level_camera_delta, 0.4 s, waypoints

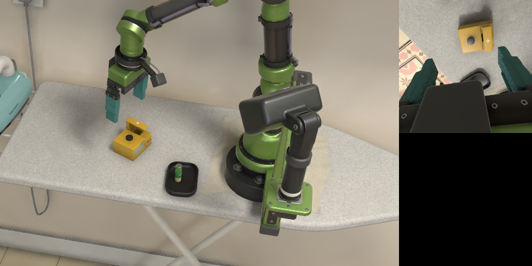R -96 975 1190, -8 100 5, 52 0 85, 94. Camera 2009, 5 66 75, 100 -8 0

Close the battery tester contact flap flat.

R500501500500500500500
